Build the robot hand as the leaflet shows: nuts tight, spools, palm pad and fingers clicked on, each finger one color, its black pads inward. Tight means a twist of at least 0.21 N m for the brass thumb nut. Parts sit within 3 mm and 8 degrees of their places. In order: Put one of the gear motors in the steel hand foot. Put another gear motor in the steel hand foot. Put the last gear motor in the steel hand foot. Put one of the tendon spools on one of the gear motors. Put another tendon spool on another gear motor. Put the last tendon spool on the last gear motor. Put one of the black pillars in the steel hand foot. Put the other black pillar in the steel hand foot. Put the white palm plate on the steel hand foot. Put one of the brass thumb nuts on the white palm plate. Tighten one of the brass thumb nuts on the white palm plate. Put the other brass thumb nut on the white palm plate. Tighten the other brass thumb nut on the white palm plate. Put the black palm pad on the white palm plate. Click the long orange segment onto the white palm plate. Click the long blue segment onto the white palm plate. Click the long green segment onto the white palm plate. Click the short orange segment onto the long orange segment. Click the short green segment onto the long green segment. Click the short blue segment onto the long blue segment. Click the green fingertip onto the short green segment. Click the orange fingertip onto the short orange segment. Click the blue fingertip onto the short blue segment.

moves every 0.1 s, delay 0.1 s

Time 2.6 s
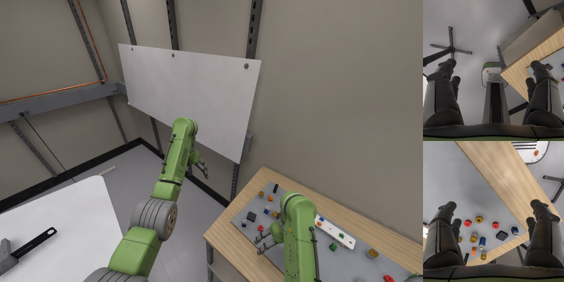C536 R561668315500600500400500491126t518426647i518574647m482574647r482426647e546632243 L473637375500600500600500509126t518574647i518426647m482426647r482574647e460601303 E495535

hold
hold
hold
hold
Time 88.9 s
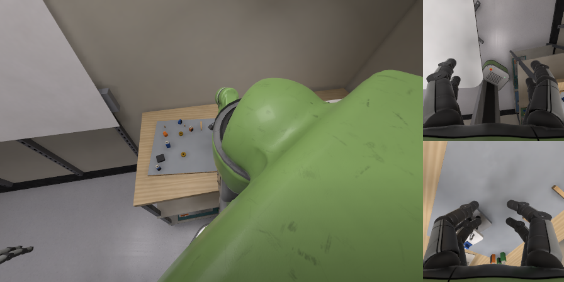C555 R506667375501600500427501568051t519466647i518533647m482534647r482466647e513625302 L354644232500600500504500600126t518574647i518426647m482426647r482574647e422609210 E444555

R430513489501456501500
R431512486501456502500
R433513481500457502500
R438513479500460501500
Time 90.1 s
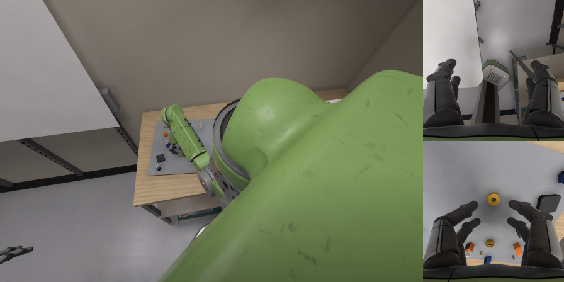C555 R458679364500600500405500469053t519466647i518535647m482534647r482466647e502627301 L354644232500600500504500600126t518574647i518426647m482426647r482574647e423609210 E444555

R500499500
hold
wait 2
R501510499t500506500i500494500m500494500r500506500
R501519499501500499500t500511500i500488500m500489500r500512500
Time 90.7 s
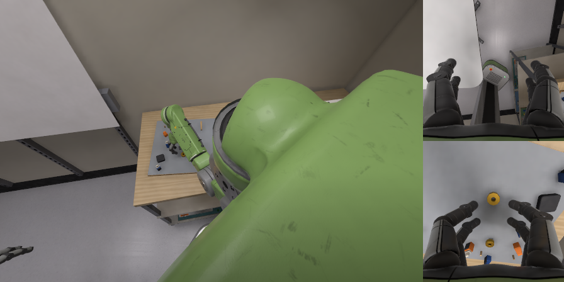C555 R458680364500600500405499469051t519467647i518534647m482533647r482467647e502628301 L354644232500600500504500600126t518574647i518426647m482426647r482574647e423609210 E444555

R501519499t500512500i500488500m500488500r500513500
R500512499t500513500i500487500m500488500r500513500
R501506499t500502499i500497499m500497499r500503499
R501503499t500507497i500489496m500489496r500511496
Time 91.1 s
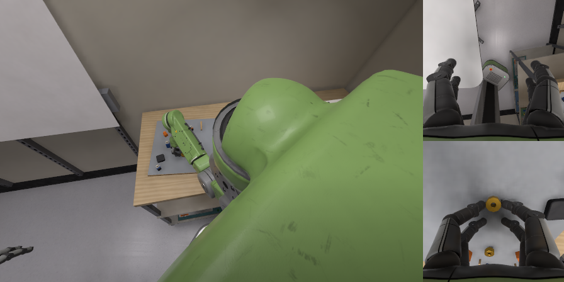C555 R458686364501600500405501469025t519480647i518521647m482520647r482481647e502630300 L354644232500600500504500600126t518574647i518426647m482426647r482574647e423609210 E444555

Rt500513495i500481493m500482493r500518493
Rt500517494i500475490m500477491r500523491
Rm500485494r500515493
Rt500517493i500475490m500490496r500510495
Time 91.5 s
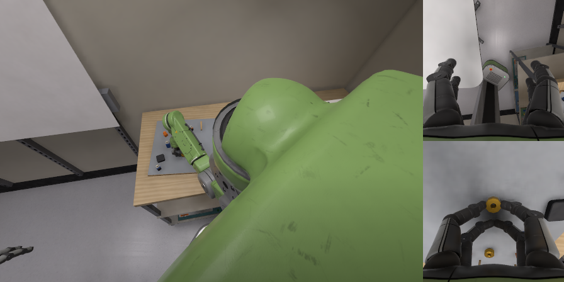C555 R458687364500600501405501469021t519482646i518519646m482506642r482495641e502630300 L354644232500600500504500600126t518574647i518426647m482426647r482574647e423609210 E444555

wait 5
R501493499
R502485500500499500500
R507481505500494500500
R516481510500488500500
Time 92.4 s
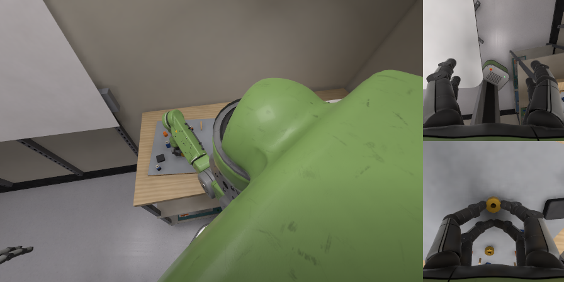C555 R459683364500600501405501468021t519482646i518519646m482506642r482495641e502629301 L354644232500600500504500600126t518574647i518426647m482426647r482574647e423609210 E444555

R531481516500477500500
R544482520500467500500
R554482519499462500500
R559482517500460500500
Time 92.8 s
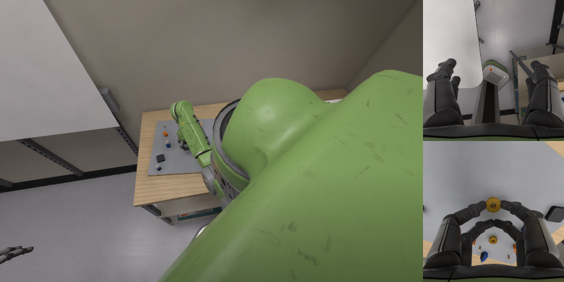C555 R473675372499600501424500435021t519482646i518519646m482506642r482495641e507624302 L354644232500600500504500600126t518574647i518426647m482426647r482574647e423609210 E444555

R562482512500459499500
R563482508500459499500
R565481503500459499500
R566481499501459499500
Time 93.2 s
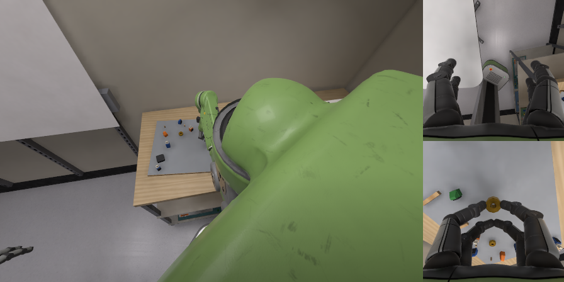C555 R499668377499600500475500403021t519482646i518519646m482506642r482495641e513618301 L354644232500600500504500600126t518574647i518426647m482426647r482574647e422609210 E444555

R565482495501460499500
R561483492500463499500
R546485491499472499500e509490498
R529489492500482499500e505498499
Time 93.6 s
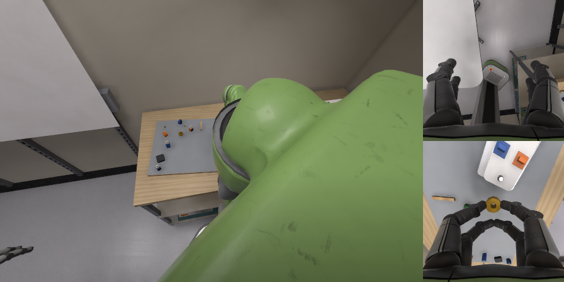C555 R525660375499600500530501404021t519482646i518519646m482506642r482495641e518612299 L353644232500600500504500600126t518574647i518426647m482426647r482574647e422609210 E444555

R514494495500491499500e502500499
R505498498
hold
R500500499500500499500
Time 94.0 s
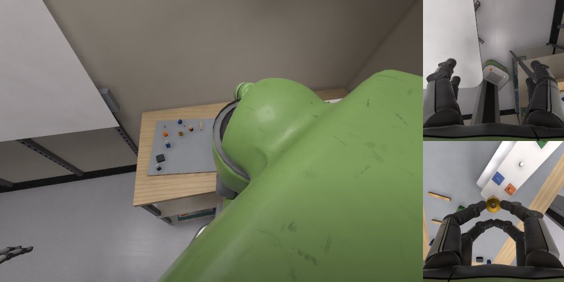C555 R531658373499600500541500409021t519482646i518519646m482506642r482495641e519612299 L353643232500600500504500600126t518574647i518426647m482426647r482574647e422608210 E444555

hold
R501500499
R501504499
R501508499
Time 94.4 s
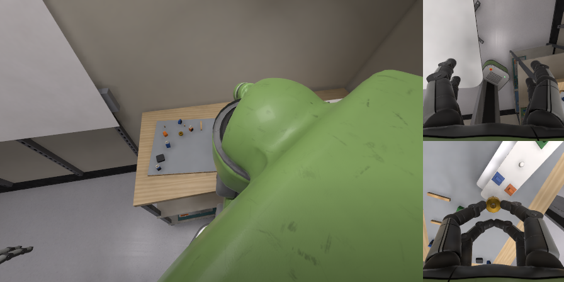C555 R531659373500600500541500409021t519482646i518519646m482506642r482495641e519612299 L353643232500600500504500600126t518574647i518426647m482426647r482574647e422608210 E444555

R501509500
R501508500
R501507499
R501505499
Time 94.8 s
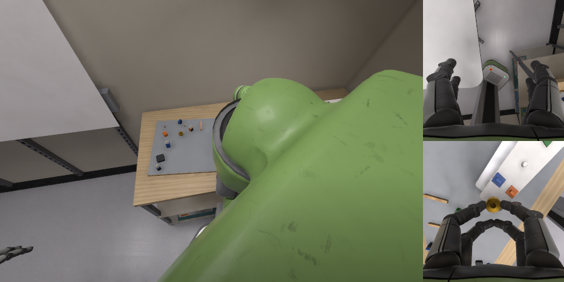C555 R531663373500600500541500409021t519482646i518519646m482506642r482495641e519614298 L353643232500600500504500600126t518574647i518426647m482426647r482574647e422608210 E444555

R501503499
hold
hold
hold
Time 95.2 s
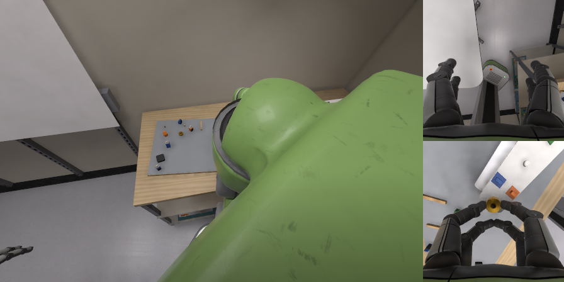C555 R531664373500600500541500409021t519481646i518519646m482506642r482495642e519614298 L354643232500600500504500600126t518574647i518426647m482426647r482574647e422608210 E444555

R501499499t500509497i500487496m500495498r500505498
R501498499t500499500i500499500m500499500r500501500
R501497499i500501500m500501500r500499500
R501496500t500499500i500501500m500502500r500499500
R505494501t500499500i500502500m500502500r500498500
R508494502t500498500i500502500m500503500r500498500
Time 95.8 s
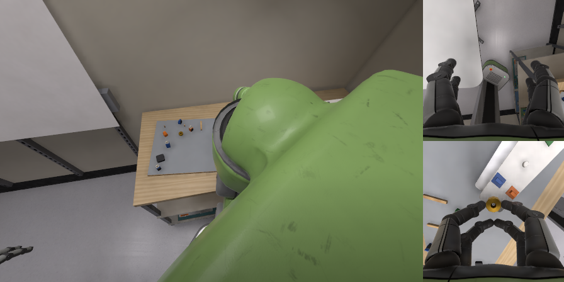C555 R531662374500600500541500409026t519479646i518522647m482508642r482493642e519614299 L354643232500600500504500600126t518574647i518426647m482426647r482574647e422608210 E444555

R510496503t500497500i500502499m500503500r500496500
R510499504500497500500t500499500i500501500m500509503r500490503
R506500502500481500500t500499500m500511503r500488503
R503500500500463500500m500510503r500490503e500497500
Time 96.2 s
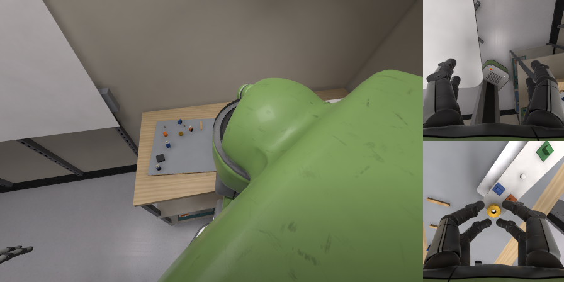C555 R535662375500600500551500414030t519477646i518523647m482516644r482484644e520612301 L353643232500600500504500600126t518574647i518426647m482426647r482574647e422608210 E444555

R501499499501455500500r500493502
R500500499501454500500m500504501e500500500
R500500498500453500500m500502501e500501500
R501499499500453500500
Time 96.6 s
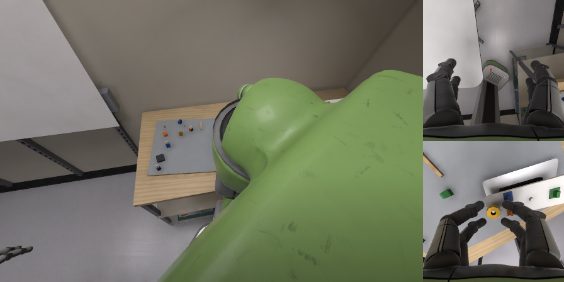C555 R535661375500600500590500457030t519477646i518523647m482522646r482478646e520611301 L353643232500600500504500600126t518574647i518426647m482426647r482574647e422608210 E444555

R501499499500453500500
R500499499500456500500
R500499500500472500500
hold
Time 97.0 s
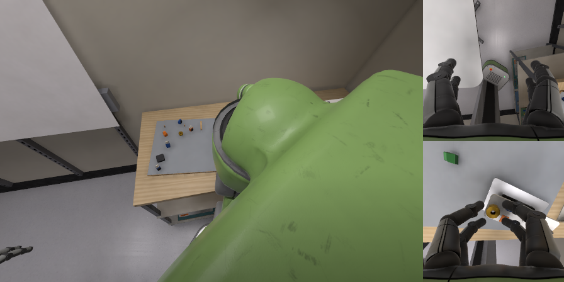C555 R535661375500600500597500523030t519477646i518523647m482523647r482477646e520609300 L353643232500600500504500600126t518574647i518426647m482426647r482574647e422608210 E444555

R501500499
hold
Rt500502500i500497500m500497500r500502500
R501500499501501500500t500504500i500495500m500495500r500504500
R501501499501503500500t500504500i500495500m500495500r500504500
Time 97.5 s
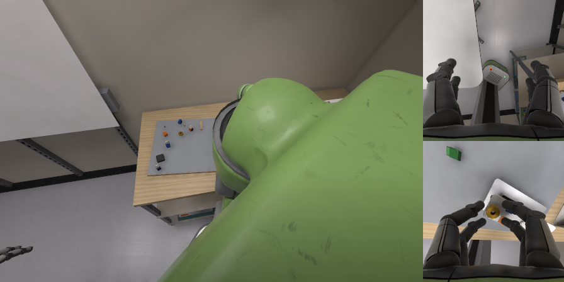C555 R535661375500600500597500523026t519479646i518521647m482521647r482479646e520609300 L353643232500600500504500600126t518574647i518426647m482426647r482574647e422608210 E444555

R501502498500504500500t500504500i500495500m500495500r500504500
R500501499500504500500t500504500i500495500m500495500r500504500
R500501499500503500500t500504500i500495500m500495500r500504500
R501502499500503500500t500504500i500495500m500495500r500504500
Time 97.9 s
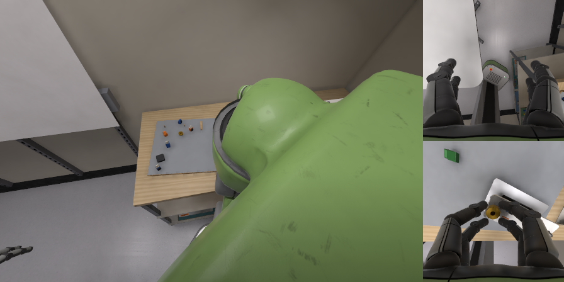C555 R535662375500600500598500518015t519484646i518515647m482515647r482484646e520610300 L353643232500600500504500600126t518574647i518426647m482426647r482574647e422608210 E444555

R501502499500504500500t500504500i500495500m500495500r500504500
R501502499500508500500t500504500i500495500m500495500r500504500
R500501499500526500500t500504500i500494500m500495500r500504500
R500500499501546500500t500504500i500494500m500495500r500505500
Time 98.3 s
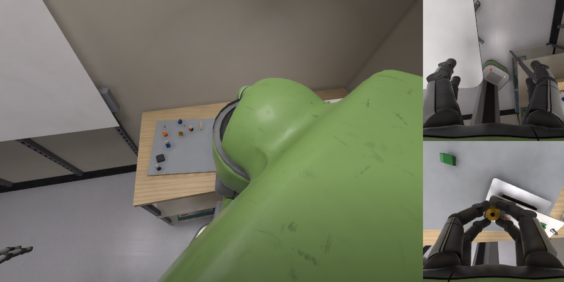C555 R535663375500600500600500499004t519489646i518509647m482510647r482488646e520611300 L353643232500600500504500600126t518574647i518426647m482426647r482574647e422608210 E444555

R500499499501555500500t500504500m500494499r500499500
R501499499500557500500t500504500i500499499m500499499
R501500500500558500500t500503499i500493497m500493497r500506498
R500500500500558500500t500508495i500485492m500485492r500517493
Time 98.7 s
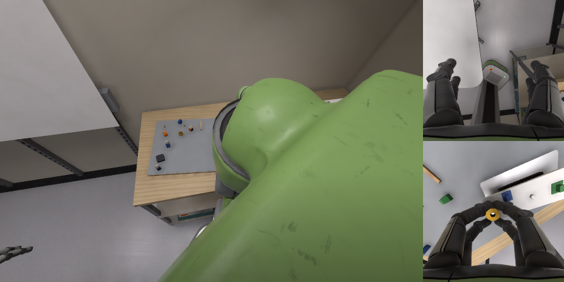C555 R535663375500600500566500425000t519492647i518506647m482509647r482489646e520616301 L353643232500600500504500600126t518574647i518426647m482426647r482574647e422608210 E444555

R500499499500558500500t500513492i500478487m500476487r500523489
R501499500500558500500t500514493i500478487m500475487r500522489
R501498500500558500500m500480489
R501498500500558500500
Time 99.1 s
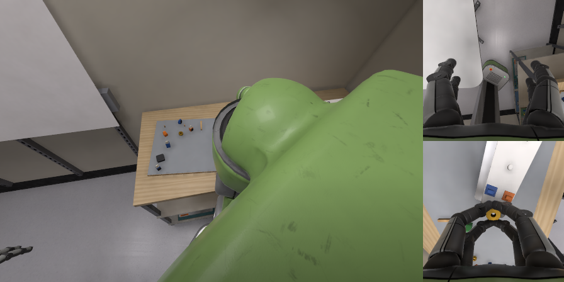C555 R535664375501600500486500401000t519496644i518502645m482503645r482496644e521620302 L354643232500600500504500600126t518574647i518426647m482426647r482574647e422608210 E444555

R501498500500558500500i500480489
R502498500500558500500
R502498500500558500500t499511494m500480489e501503502
R502498500500558500500
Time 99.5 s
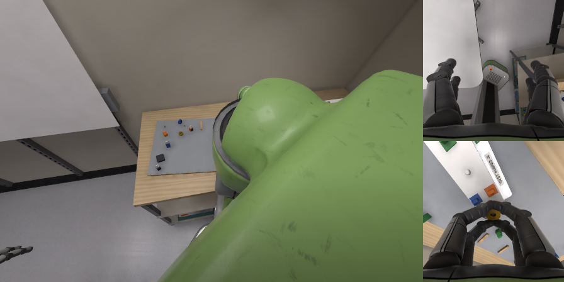C555 R535664375500600499416500446000t519496644i518502646m482503645r482496644e521623303 L354643232500600500504500600126t518574647i518426647m482426647r482574647e422608210 E444555

R502498500500558500500i500479488r500518490e500500502
R502498500500558500500e500498501
R502499500500558500500e500498501
R502498499501558499500e500500501
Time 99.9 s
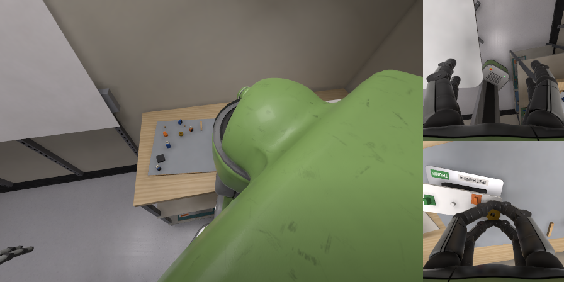C555 R535665375499600499404500528000t519496644i518503646m482503645r482495645e521624303 L354644232500600500504500600126t518574647i518426647m482426647r482574647e422609210 E444555

R502498499500558499500e500500500
R502499499500558500500e500499501
R502499499500558500500e500500501
R502498499501557500500e500500499
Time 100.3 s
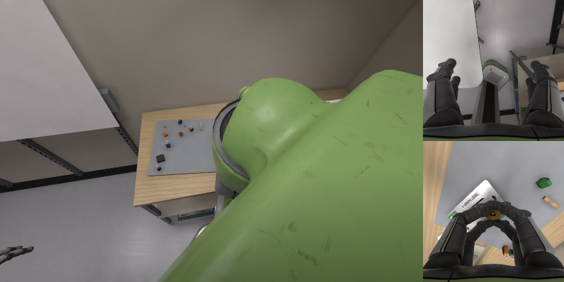C555 R535664375500600499459501591000t519496644i518502646m482503645r482495645e521624303 L354644232500600500504500600126t518574647i518426647m482426647r482574647e423609210 E444555

R502498499501558500500e500500499
R502499499500558500500e500500501
R501499499500558500500
R501498499500558500500
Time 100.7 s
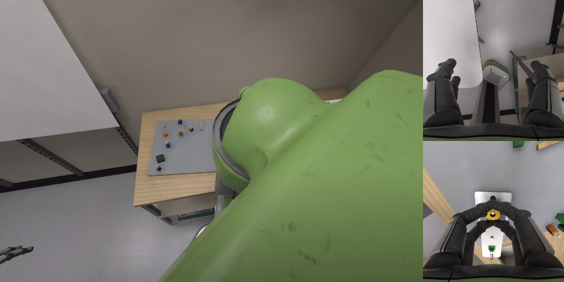C555 R535664375499600500542500591000t519495645i518502646m482503645r482495645e521625303 L354644232500600500504500600126t518574647i518426647m482426647r482574647e422609210 E444555

R501498499500558500500
R501499499500554500500e500505502
R500498499500534500500
R500498499
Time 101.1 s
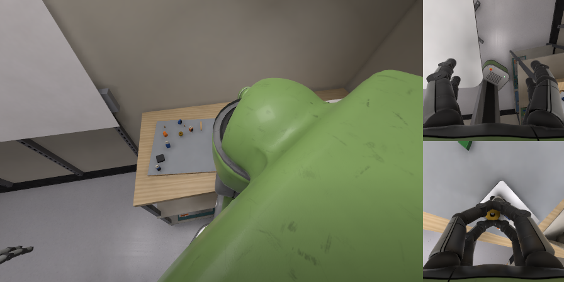C555 R535664375499600500592500540000t519495645i518502646m482502645r482495645e521628304 L353644232500600500504500600126t518574647i518426647m482426647r482574647e422609210 E444555

Rt499510495i500483490m500484491r500516492
Rt499508496i500485491m500486492r500514493
R500499499500500499500t499508497i500486492m500487493r500513494
hold
R500498499500499500500t499506497i500488493m500489494r500511494
